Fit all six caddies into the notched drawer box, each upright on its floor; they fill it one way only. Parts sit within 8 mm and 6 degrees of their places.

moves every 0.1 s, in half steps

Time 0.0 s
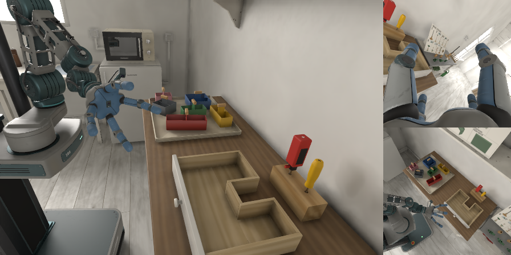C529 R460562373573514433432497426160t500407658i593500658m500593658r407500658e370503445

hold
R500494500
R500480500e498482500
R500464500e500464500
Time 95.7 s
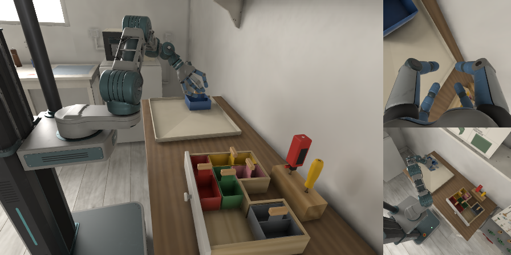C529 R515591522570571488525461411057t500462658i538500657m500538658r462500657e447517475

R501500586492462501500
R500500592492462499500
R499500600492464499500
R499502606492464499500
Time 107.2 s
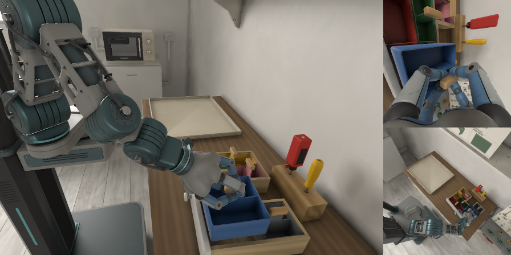C529 R529596346577562513554447434011t500489655i521500656m500519656r490500656e434505356

R500510502t499523485m498460469
R500510502t499523485m498460469r533500475
R500510500t499523485m498460469
R498510500t499523485m498460469
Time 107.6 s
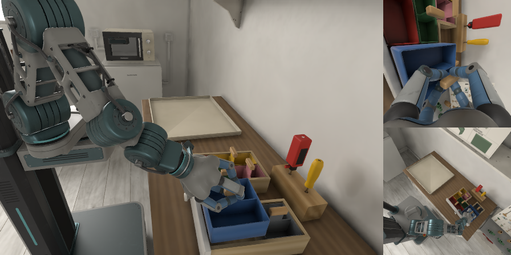C529 R529598346577562513554447434011t500489655i521500656m500519656r490500656e435506355

R498508500t499523485m498460469
R498506498t499523485m498460469
R496502496t499523485m498460469
R494498495t499523485m498460469
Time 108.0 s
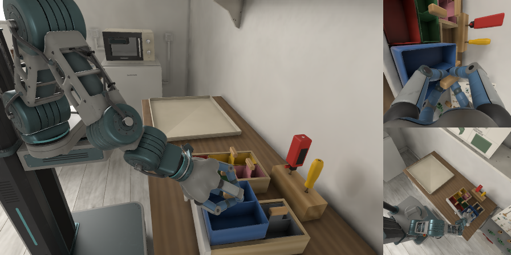C529 R529600346577562513553447434011t500489655i521500656m500519656r490500656e435507354

R494498497t499523485m498460468
R500502500500500502500t499523485m498460468
R502508500497500506500t499523485m498460468
R504508502495500506500t499523485m498460468
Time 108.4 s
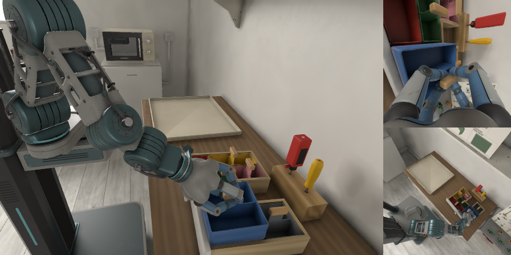C529 R529601345576563513554448434011t500489655i521500656m500519656r490500656e436507354

R504508504495500506500t499523485i461500469m498460468
R502506504495500506500t499523485m497460468
Rt499523485m497460468
Rt499523485m497460468
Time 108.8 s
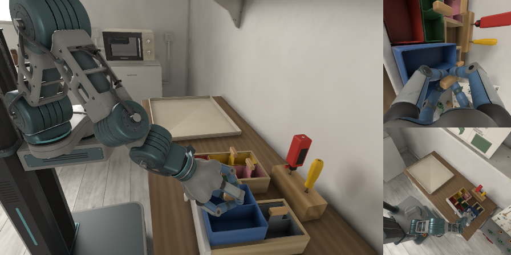C529 R529602346574566511556448436011t500489655i520500656m500519656r490500656e437507356

R500498500t499523485m497460468
Rt499523485m497460468
R500500500t499523485m497460468
R500512502t499523485m497460468
